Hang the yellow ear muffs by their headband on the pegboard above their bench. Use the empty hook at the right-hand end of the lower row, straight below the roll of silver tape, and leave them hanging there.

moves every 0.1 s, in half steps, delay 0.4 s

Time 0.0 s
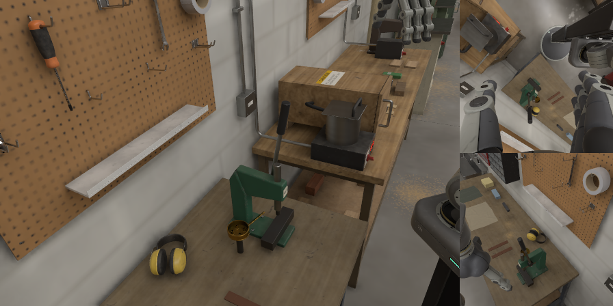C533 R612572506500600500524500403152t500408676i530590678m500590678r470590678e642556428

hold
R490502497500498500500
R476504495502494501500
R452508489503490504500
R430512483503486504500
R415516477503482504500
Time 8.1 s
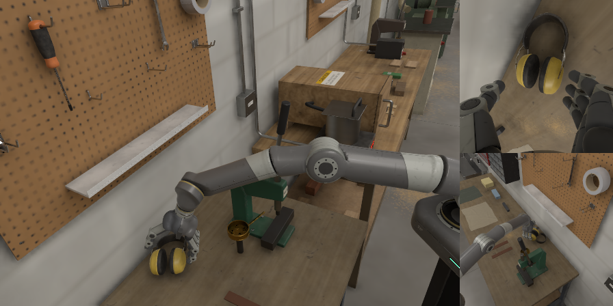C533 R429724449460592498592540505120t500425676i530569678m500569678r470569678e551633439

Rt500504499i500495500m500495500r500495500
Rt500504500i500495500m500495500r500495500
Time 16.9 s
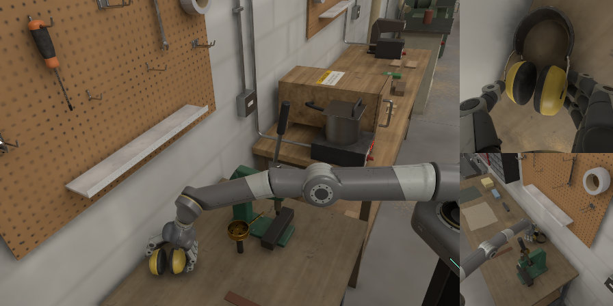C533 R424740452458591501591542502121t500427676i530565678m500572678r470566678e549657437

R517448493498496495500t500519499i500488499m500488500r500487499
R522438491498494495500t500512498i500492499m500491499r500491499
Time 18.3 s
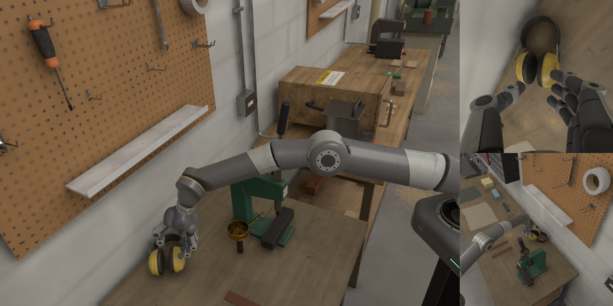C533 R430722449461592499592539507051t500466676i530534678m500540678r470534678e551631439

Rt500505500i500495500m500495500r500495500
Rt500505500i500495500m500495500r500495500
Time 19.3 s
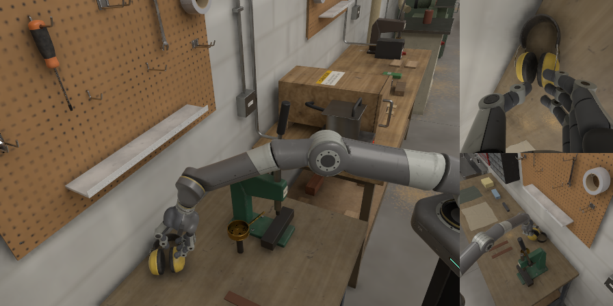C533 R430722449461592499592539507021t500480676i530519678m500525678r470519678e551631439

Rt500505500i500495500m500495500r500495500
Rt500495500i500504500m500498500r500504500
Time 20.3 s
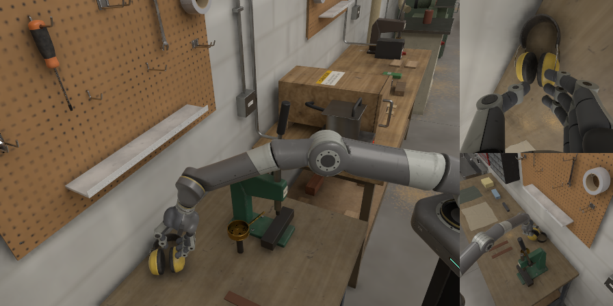C533 R430722449461592499592539507039t500468676i530531678m500530678r470531678e551631439

Rt500469499i500525500m500526500r500525500
Rt500477500
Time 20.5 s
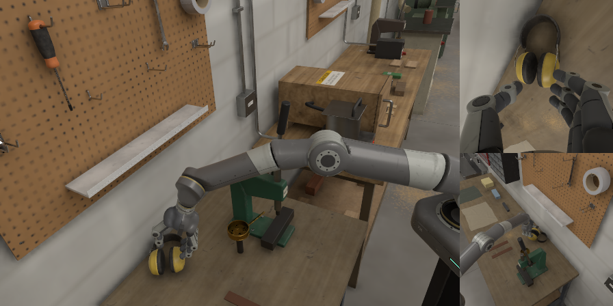C533 R430722449461592499592539507063t500457676i530545679m500543679r470544679e551631439

Rt500487499
Rt500496500i500506499m500506499r500506499
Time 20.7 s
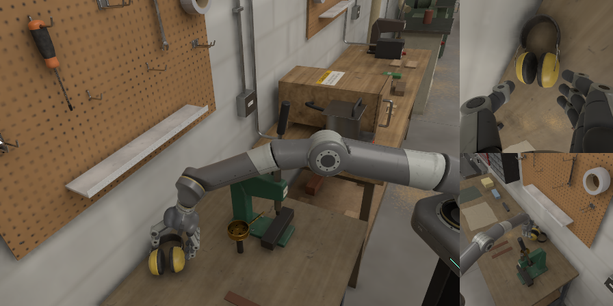C533 R430722449461592499592539507106t500435677i530566679m500565679r470566679e551631439

R500502500t500503499i500498499m500498499r500498499
R496512503499502502500t500509499i500496499
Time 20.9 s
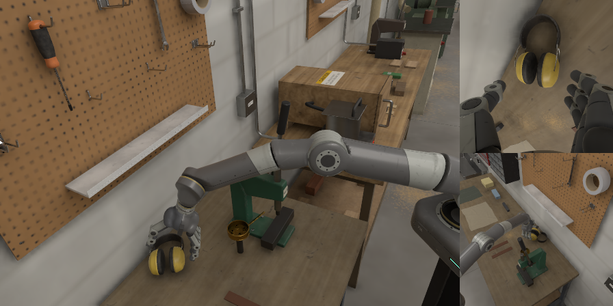C533 R430722449461592499592539507142t500416677i530582679m500582679r470582679e551631439

R492526507498504504500t500507500i500496500m500497500r500497500
R485544512499506506500t500504501i500499500m500498500r500498500
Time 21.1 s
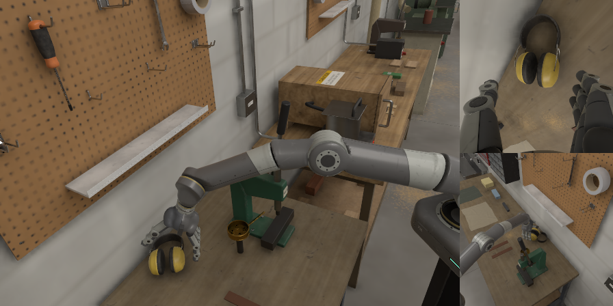C533 R430722449461592499592539507152t500409677i530586679m500586679r470586679e551631439

R480556512498506508500t500500499i500497500m500497500r500497500
R478554509498504508500t500502499
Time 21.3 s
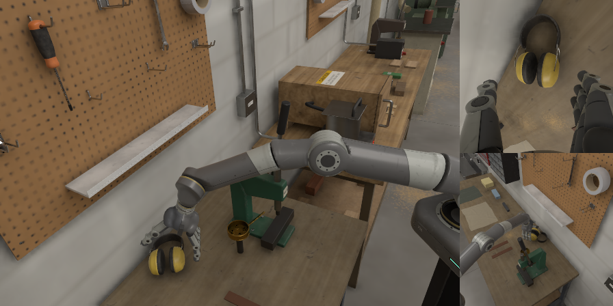C533 R430723449461592499592539506152t500411677i530586679m500586679r470586679e551632439

R479546507i500497499m500497499r500497499
R483536503t500503501i500499500m500499500r500499500
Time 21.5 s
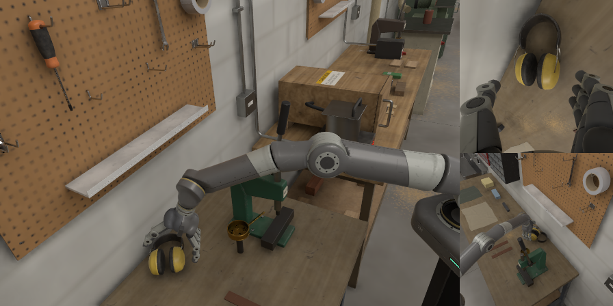C533 R428726450459591499591541504145t500416677i530584679m500585679r470584679e550636439

R491526500500500500500t500510502i500495501m500494501r500495501
R504514500500500496500t500499500i500499500m500499500r500499500
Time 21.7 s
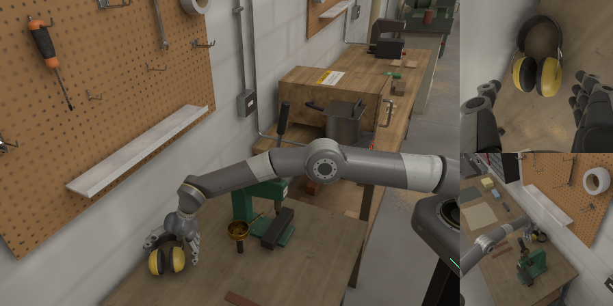C533 R426733451457590499590543502142t500417677i530582679m500582679r470582679e550643439

R518506500500500491500t500507502i500495501m500495501r500495501
R527498500501500489500t500498498i500500499m500500499r500500499
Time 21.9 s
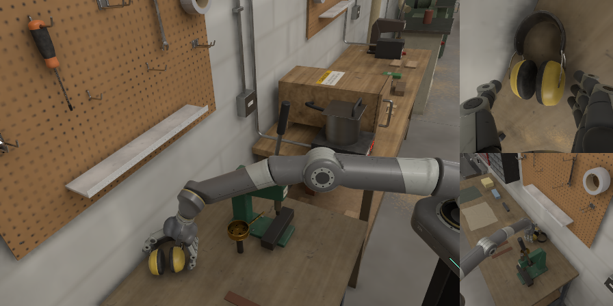C533 R424738452456590499590544502139t500418676i530580678m500580678r470580678e549652439

R536492500500500487500t500503500i500499500m500499500r500499500
R542492501499500484500i500501500r500501500
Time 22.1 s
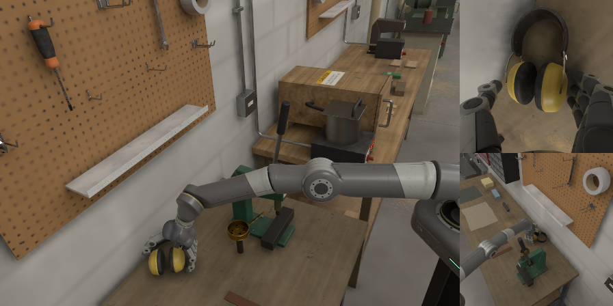C533 R423740452457590499590544502133t500422678i530578679m500578679r470579679e549656438

R540490500501500485500t500504500i500498500m500498500r500499500
R540490500501500485500t500499499i500501499m500501499r500501499
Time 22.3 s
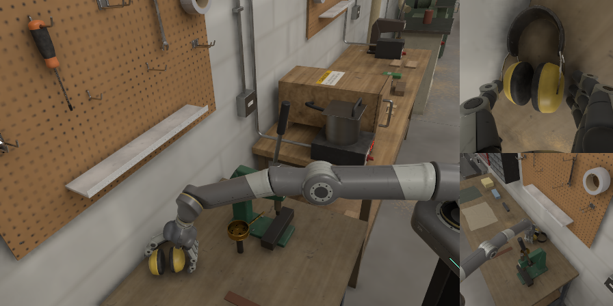C533 R426741452460591499591540502133t500420677i530577679m500577679r470577679e549653438

R540490500501500485500
R539492502501500485500
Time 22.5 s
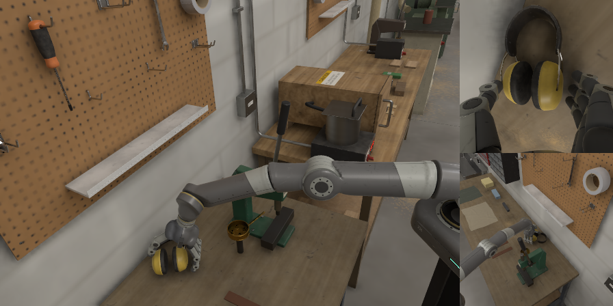C533 R430740452464593499593536502132t500421677i530577679m500577679r470577679e549648439

R536492500500500487500t500499499m500501500
R531494500499500488500
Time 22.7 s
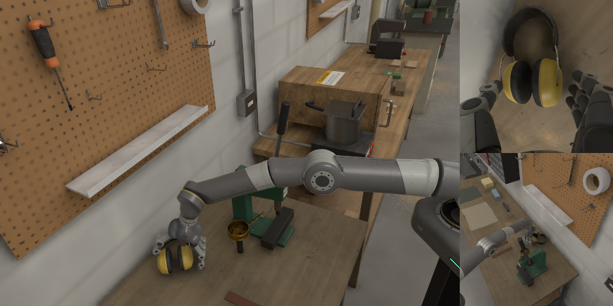C533 R434739452469595500595531502130t500422677i530576679m500576679r470577679e549643439

R524496501500500491500t500501500
R513498500
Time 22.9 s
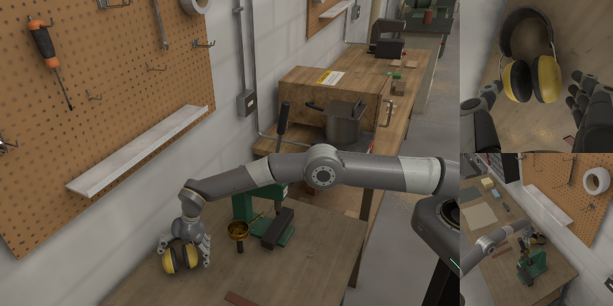C533 R439738452474597500597526502134t500420676i530577678m500577678r470577678e550640439

Rt500502501
Rt500503501
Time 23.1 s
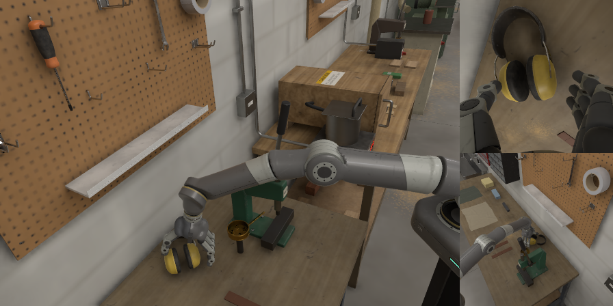C533 R443737452479598500598521502136t500418675i530578678m500578678r470578678e550637439

hold
R498500499t500498501i500505500m500505500r500505500
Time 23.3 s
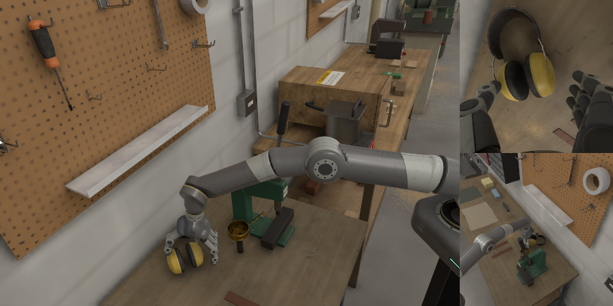C533 R445736453481598500598519502136t500418675i530578678m500578678r470578678e550636439

R493500496503496499500t500497501i500506500m500506500r500506500
R485500495504488500500t500496501
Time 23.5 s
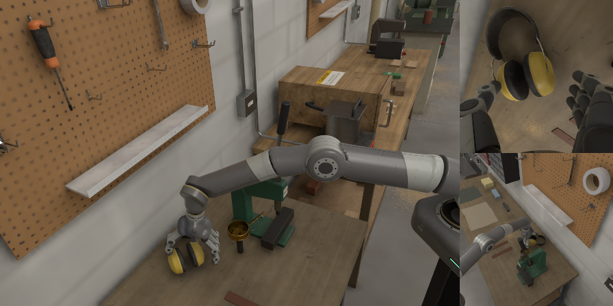C533 R445736452481598500598519502136t500418675i530578678m500578678r470578678e550636439

R479502494508480502500
R474504498510476503500
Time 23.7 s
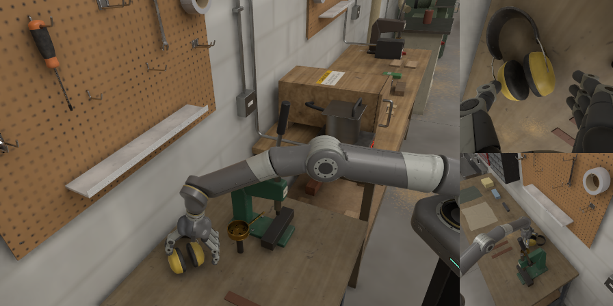C533 R445736452481598500598519502136t500419675i530578678m500578678r470578678e550636439

R479510507513474502500
R484518514513472502500
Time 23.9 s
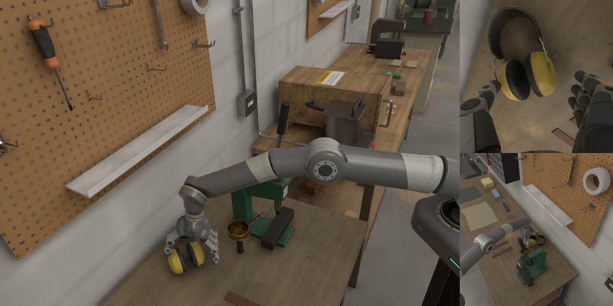C533 R444736452481598501598518505143t500416676i530583678m500583678r470583678e550637438

R488522514512472504500
R495524511512476504500
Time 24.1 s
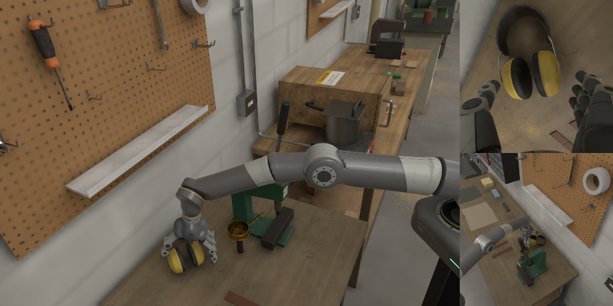C533 R441736451481598502597519514146t500415676i530584678m500584678r470584678e549641437

R496522507510482503500
R496516503505488503500
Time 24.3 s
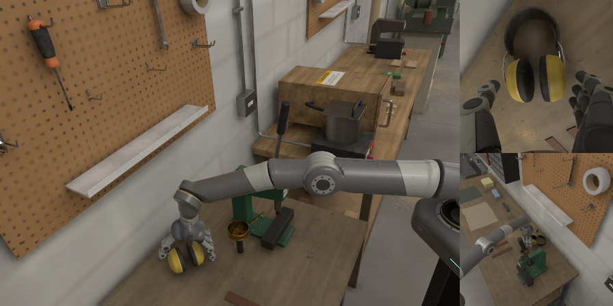C533 R439739453480598506594518528146t500414676i530584678m500584678r470584678e548649436

R497508501504494502500
hold
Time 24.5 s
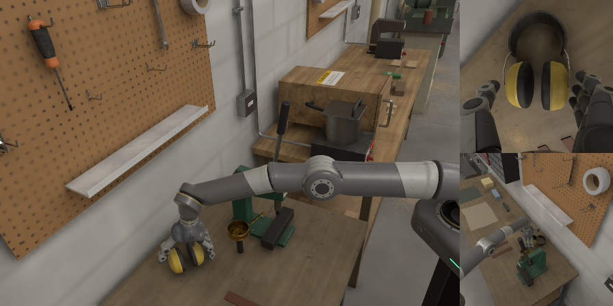C533 R438741455478597508591518538146t500414676i530584678m500584678r470584678e548650436

R501500498500500500500
hold
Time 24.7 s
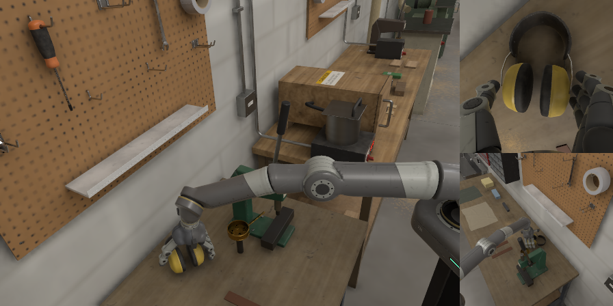C533 R438743455477597509589517542146t500414676i530584678m500584678r470584678e548650436

Rt500506499i500494500m500495500r500494500
hold
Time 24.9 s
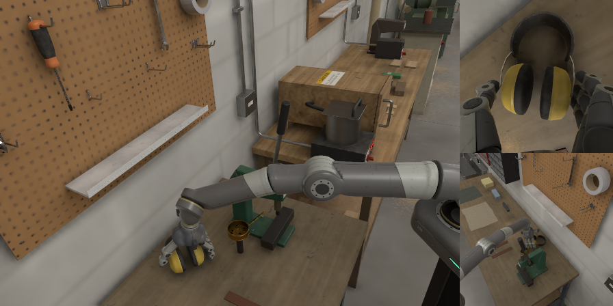C533 R438744455476597509588517544146t500414676i530584678m500584678r470584678e548650435

Rt500505500i500494500m500495500r500494500
Rt500502500i500495500m500495500r500495500
Rt500502500i500494500m500495500r500494500
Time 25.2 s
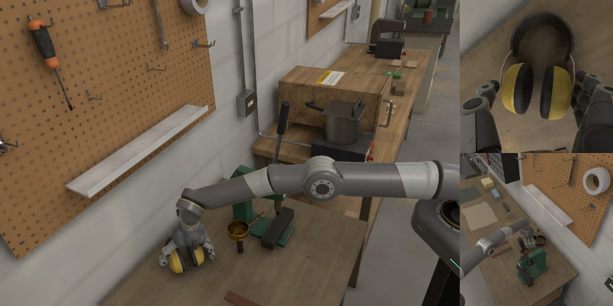C533 R438744455476597509588518544146t500414676i530584678m500584678r470584678e548650435

Ri500494500m500495500r500494500
Rt500503500i500494500m500495500r500494500
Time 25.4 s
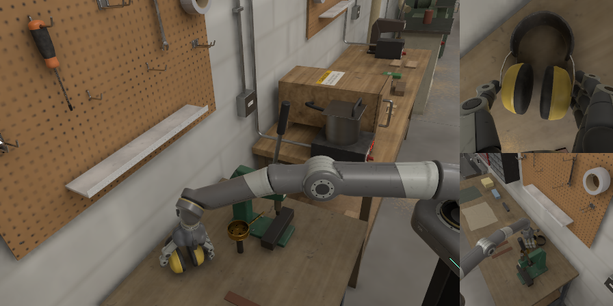C533 R438744455476597509588518544135t500420676i530578678m500579678r470578678e548650436

Rt500503500i500494500m500499500r500494500
Rt500504500i500494500m500501500r500494500
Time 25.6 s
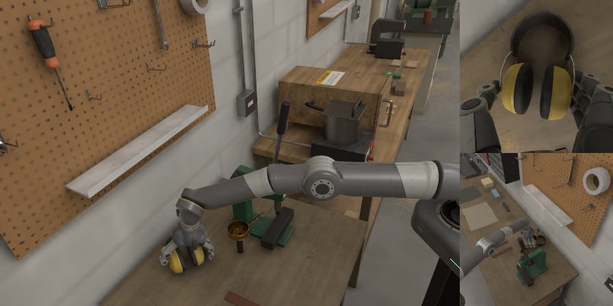C533 R438744455476597509588518544132t500421676i530575678m500576678r470575678e548650436

Rt500499500i500494500r500494500
Ri500494500r500494500
Rt500506501i500497501m500497501r500497501
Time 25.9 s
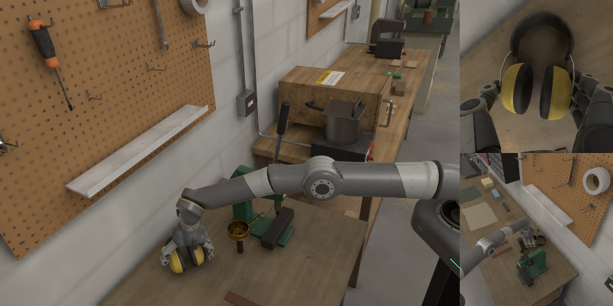C533 R438744455476597509588518544128t500422676i530570678m500573678r470570678e548650436

Rt500517502i500494501m500492501r500494501
Rt500527502i500490501m500487502r500491501
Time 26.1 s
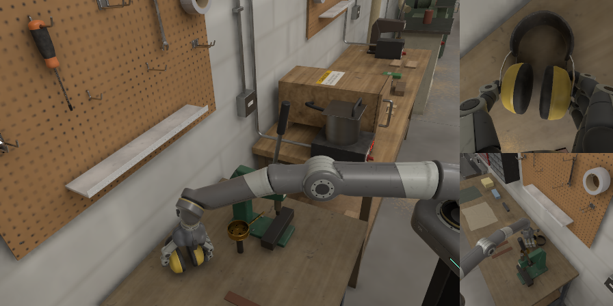C533 R438744455476597509588518544128t500423676i530567678m500575678r470567678e548650436

R502496501t500527502i500487501m500487502r500488501
R502486501t500527501i500485500m500485501r500485500
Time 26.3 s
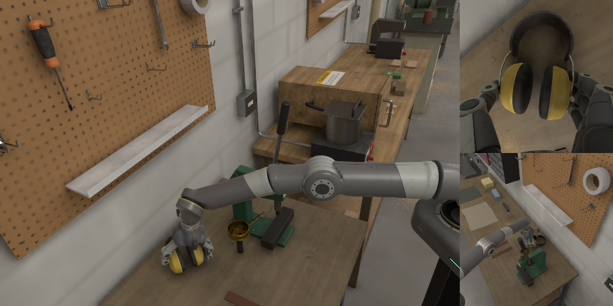C533 R438744455476597509588518544129t500421676i530565678m500574678r470565678e548650436

R503472499
R507454495499498497500
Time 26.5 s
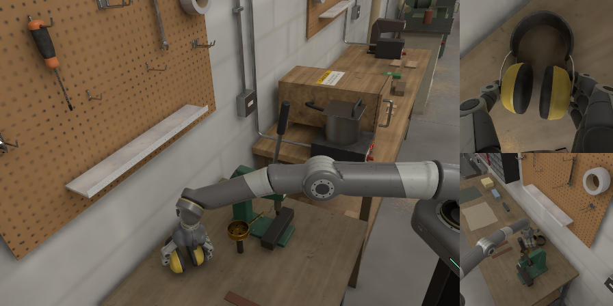C533 R438744455476597509588518544124t500425676i530566678m500573678r470566678e548650436

R513440493497496496500r500485501
R515438492497496496500
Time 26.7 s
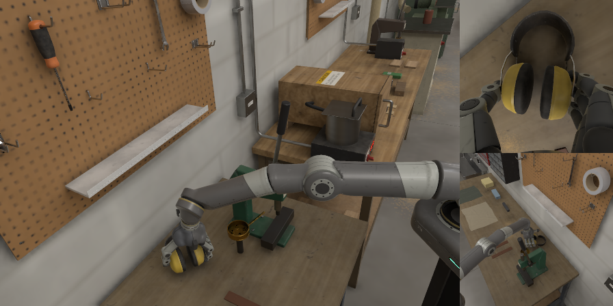C533 R438743455476597509588517544124t500426676i530566678m500573678r470566678e548649436

R518442491498494495500e510450507
R515454492500494496500
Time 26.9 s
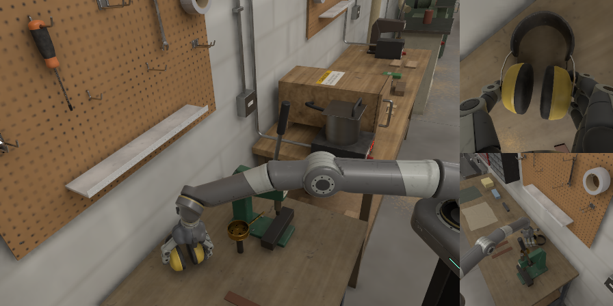C533 R438738454477597509588517544122t500427676i530566678m500572678r470566678e549644436

R509468496501496498500
hold
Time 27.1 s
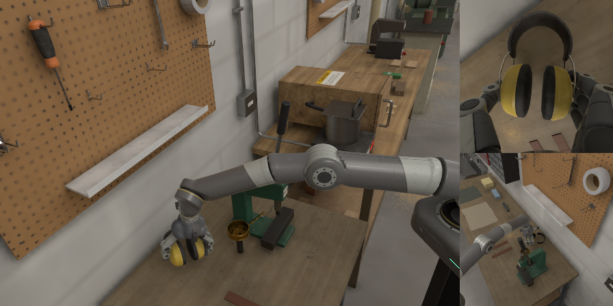C533 R440731454478597507588517545121t500427676i530566678m500572678r470566678e550637436

R503496499
hold
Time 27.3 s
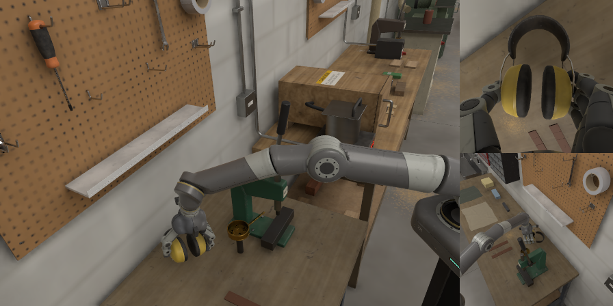C533 R442726453479598507587515548121t500427676i530566678m500571678r470566678e551632437

hold
hold
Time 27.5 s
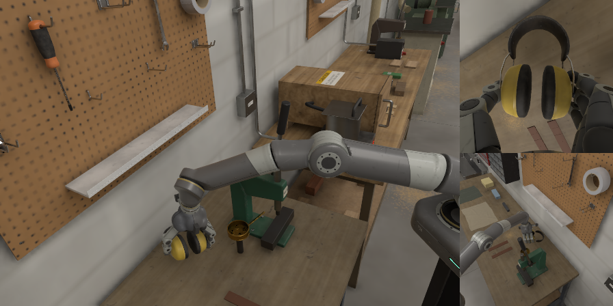C533 R442724452479598507586515548121t500427676i530566678m500571678r470566678e551631437

R500496500
R506484496
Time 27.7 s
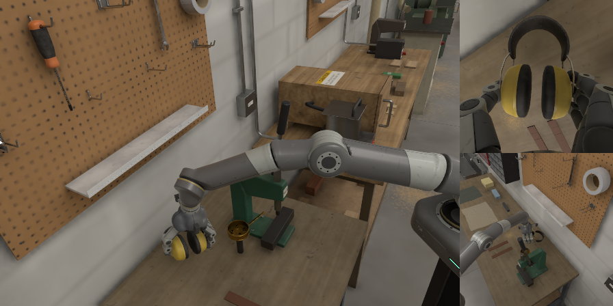C533 R442725452479598507586515548121t500427676i530566678m500571678r470566678e551630437

R515468492499498497500
R526444488499496497500
R535428484501492498500
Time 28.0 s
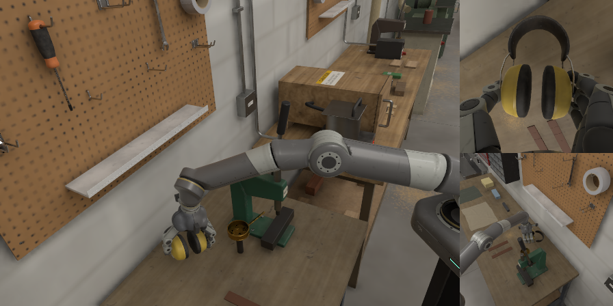C533 R442724452480598507586515548121t500427676i530566678m500571678r470566678e551630437

R542412483503488499500
R545406482503482499500
